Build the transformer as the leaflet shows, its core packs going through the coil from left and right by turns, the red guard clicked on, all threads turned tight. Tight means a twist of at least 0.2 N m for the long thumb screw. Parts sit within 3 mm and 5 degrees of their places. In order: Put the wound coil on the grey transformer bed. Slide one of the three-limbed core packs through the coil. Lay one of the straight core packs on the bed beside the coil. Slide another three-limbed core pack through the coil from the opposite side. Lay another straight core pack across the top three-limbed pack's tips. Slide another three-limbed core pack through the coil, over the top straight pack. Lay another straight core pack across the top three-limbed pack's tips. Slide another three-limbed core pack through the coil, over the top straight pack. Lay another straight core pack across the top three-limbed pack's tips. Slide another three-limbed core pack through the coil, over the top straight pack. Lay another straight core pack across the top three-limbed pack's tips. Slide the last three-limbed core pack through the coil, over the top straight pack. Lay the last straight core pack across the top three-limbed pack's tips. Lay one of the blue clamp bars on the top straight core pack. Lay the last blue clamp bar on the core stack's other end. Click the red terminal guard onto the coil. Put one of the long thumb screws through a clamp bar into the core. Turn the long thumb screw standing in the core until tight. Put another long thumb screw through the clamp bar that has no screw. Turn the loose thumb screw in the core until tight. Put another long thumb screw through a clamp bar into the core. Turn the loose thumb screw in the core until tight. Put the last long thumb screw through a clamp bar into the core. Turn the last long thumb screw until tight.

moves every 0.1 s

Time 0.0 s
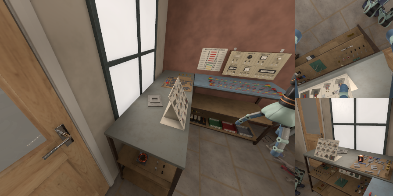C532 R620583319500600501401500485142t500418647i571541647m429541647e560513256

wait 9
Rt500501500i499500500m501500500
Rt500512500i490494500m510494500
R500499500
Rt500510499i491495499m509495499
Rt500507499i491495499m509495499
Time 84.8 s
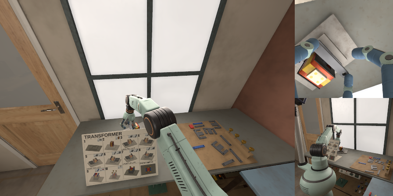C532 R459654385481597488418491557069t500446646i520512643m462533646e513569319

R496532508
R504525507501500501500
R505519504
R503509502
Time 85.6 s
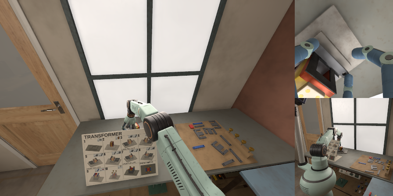C532 R460664388480597488418490557069t500446646i520512643m462533646e512577322

R503501502498501502500
R504501502498501503500
R504501502498500503500
R503501502
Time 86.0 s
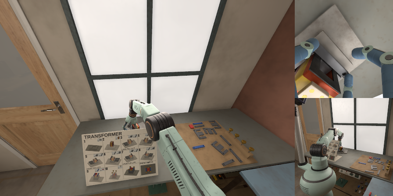C532 R461665389476596485419489558069t500446646i520512643m462533646e514579324

R502501502
hold
hold
R501500500499501500500
R501501500
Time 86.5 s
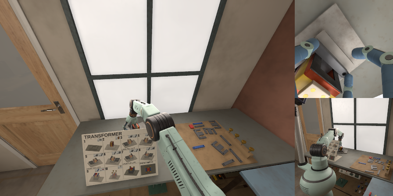C532 R462665389476596485419489558069t500446646i520512643m462533646e514580324

R501501500500500501500
R500501500500500501500i501500500m516482496
Rt500511500i508504503m510486499
Rt500500501i522513505m497493501
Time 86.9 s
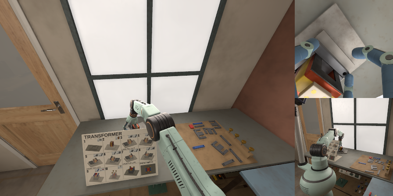C532 R462666389475596485420489559070t500446646i522513643m463534646e515580324

Rt500493501i531518504m486498501
Rt500492500i526515501m484500500
Rt500493499m483501499
Rm487501499
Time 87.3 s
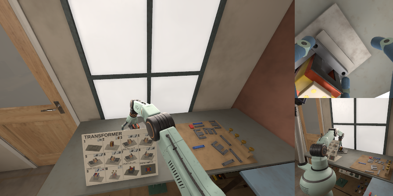C532 R462666389475596485420488559105t500439647i551530647m449533647e515580324

Rt500499500m491499499
Rm498499500
Rm503499500
Rm505499500
R500498500
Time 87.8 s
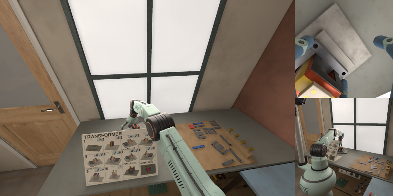C532 R462666389475596485420489559110t500438647i553531647m443532646e515580324

R500496500
R500493500
R500490500
R500488500
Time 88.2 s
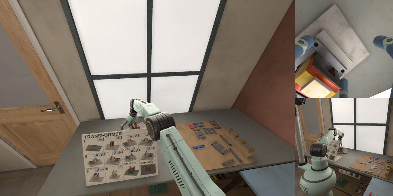C532 R462663389475596485420489559108t500438647i553531647m446531646e515579324

R500487500
R500492500
hold
R500500500
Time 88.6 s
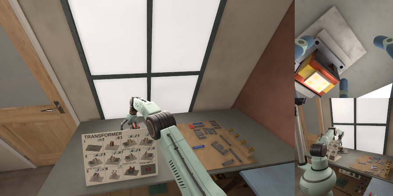C532 R462659389475596485420489559108t500438647i553531647m446531646e515577324

hold
R500499500
R500491500
R502482500
R509475500
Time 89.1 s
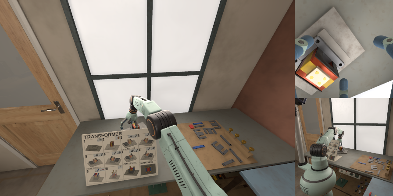C532 R462656389475596485420489559108t500438647i553531647m446531646e516575323

R518473500500501500500
R531479499
R543489499500501499500
R550497499500502499500
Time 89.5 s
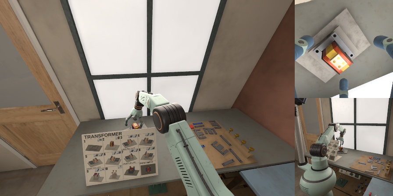C532 R472647389475596485420488559108t500438647i553531647m446531646e523563321

R553502499500502499500
R553505499500502499500
R552506499500503499500
R552505499501503498500
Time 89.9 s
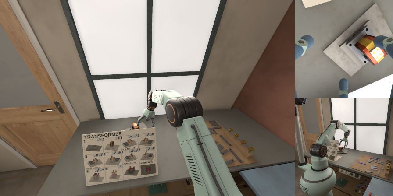C532 R495648389475596487423489562108t500438647i553531647m446531646e535555320

R554505499501503498500
R552505499500503499500
R553506499500503499500
R553506499501503498500
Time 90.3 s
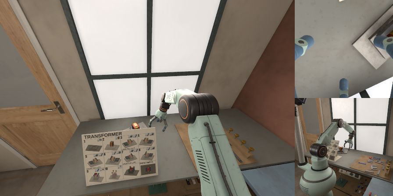C532 R522651390476596489426489566108t500438647i553531647m446531646e546551319

R553506499501503498500
R553506499500503499500
R553506499500503499500
R553506499501503498500
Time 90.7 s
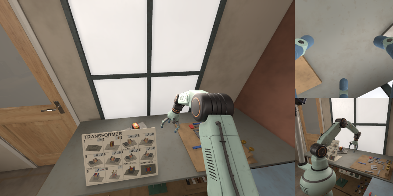C532 R543653390477597491429489569108t500438647i553531647m446531646e557550319

R552506499501503498500
R552506498501503499500
R553506499501503499500
R553505499500503499500
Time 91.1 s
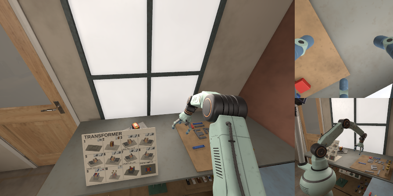C532 R569656390478597494432489573108t500438647i553531647m446531646e568552319

R552505499500503499500
R549506499501503499500
R547505500
R540504500501501499500
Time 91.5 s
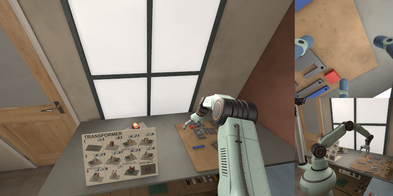C532 R589658390478597495435489575108t500438647i553531647m446531646e579558320

R532504499500501499500
R524503499500501499500
R518502500
R509501500
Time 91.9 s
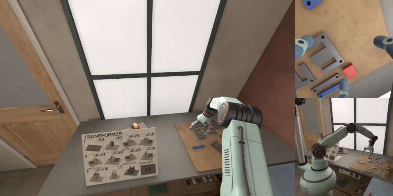C532 R602660390479598496436489576108t500438647i553531647m446531646e585562320

hold
R500500500
hold
R500501500
R501507501
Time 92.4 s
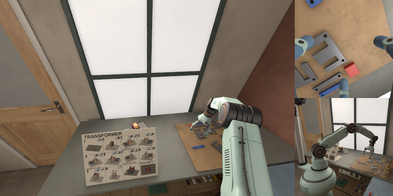C532 R604660390479598496436490576108t500438647i553531647m446531646e586562320

R502513502
R502517502
R502519501501500499500
R501518500
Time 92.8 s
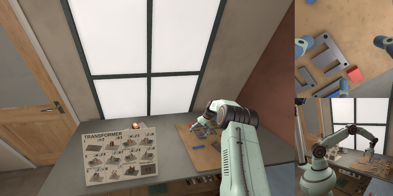C532 R605667390480598496436490576108t500438647i553531647m446531646e587566321

R500515500
R500511501
R500508501t500505500i495497500m506497500
R500504500t500511500i490494500m512494500
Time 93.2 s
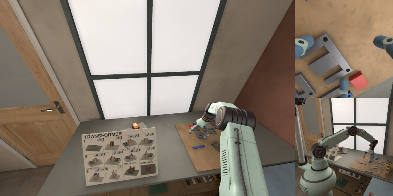C532 R605672391480598496436490576106t500438647i553531647m447530646e587569323

R500502500i490494500m511494500
R500501500t500510500i490494500m500500501
Rt500507500i490494500
Rt500497500i499499500m502498500
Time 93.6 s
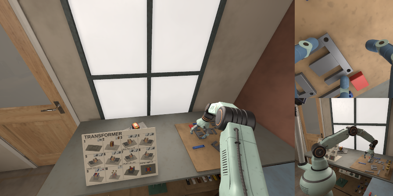C532 R605672391480598496436490576089t500445647i542524647m453529646e587569323

Rt500502500i494497499m510492499
Rt500508500i488493498m518488498
Rt500517499i480488495m525484496
Ri484491496
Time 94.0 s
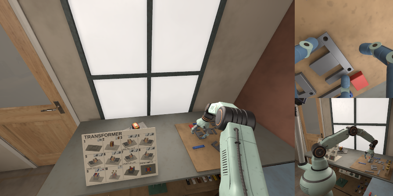C532 R605672391480598497436490576077t500444647i529517645m458530646e587569323

Ri491495497
Ri498499500
R500502500
hold
hold
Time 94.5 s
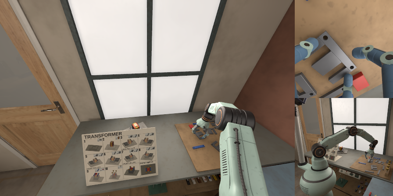C532 R605672391481598496436491576070t500445647i521512643m462532646e587569323

R499495500
R498488500
R493479501
R485474501
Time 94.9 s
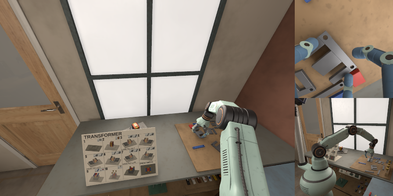C532 R604668390480598496436490576069t500445647i521512643m463532646e586566322

R473474502500499500500
R462478503500498500500
R453482503500498500500
R448486503500498500500
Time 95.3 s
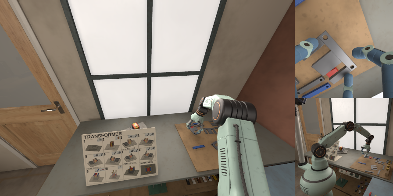C532 R588658391480598496434489575069t500445647i521512643m464532646e577557320

R445487503499497500500
R445488503499497500500
R446488504500498500500
R446488504500498500500
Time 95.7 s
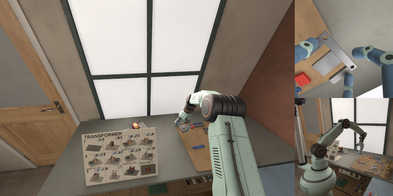C532 R566654392481598495432490572069t500445647i521512643m464533646e564551319

R446487503500497501500
R446488503500497501500
R447488504500497500500
R446488504500497500500
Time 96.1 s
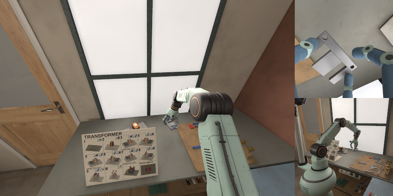C532 R542648393480598494429490570069t500445647i521512643m464533646e553549318

R446488504500497500500
R447488503500497500500
R446488504500497501500
R445488504500497501500
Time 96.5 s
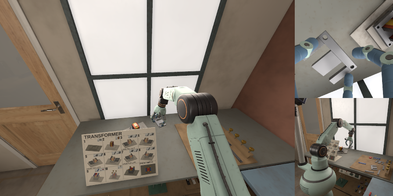C532 R515643395481598493425490566069t500445647i521512643m464533646e541551319

R446489503500497500500
R446489503500497500500
R446492501500497501500
R446495498500497501500
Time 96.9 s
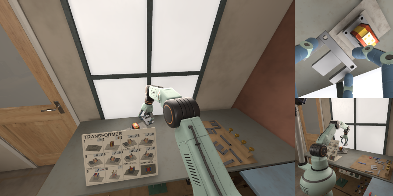C532 R494639395481598492423490563069t500445647i521512643m464533646e530557320

R446500494500497500500
R447506489500498500500
R449512485500498501500
R452517482500498501500
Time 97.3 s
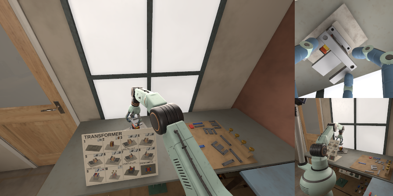C532 R467641390481598490420491559069t500445647i521512643m464533646e518564319

R458525483500498500500
R468530487
R481533493500499501500
R494532499
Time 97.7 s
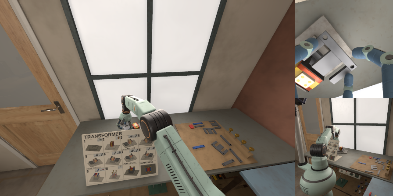C532 R453654384481598490419491557069t500445647i521512643m464533646e509572319

R503526502
R505518503501500500500
R504508502
hold
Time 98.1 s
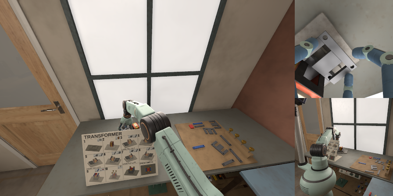C532 R454663385481598490418490557069t500445647i521512643m464533646e509576320

R500499500
hold
hold
R502500501499500500500
R503500501499501500500
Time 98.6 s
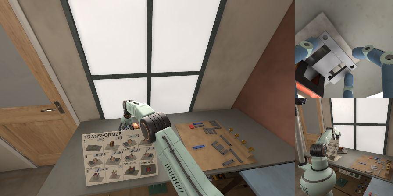C532 R454663385481598490418490557069t500445647i521512643m464533646e509576320

R504501501499501500500
R504501501499501501500
R504500502
R504499503
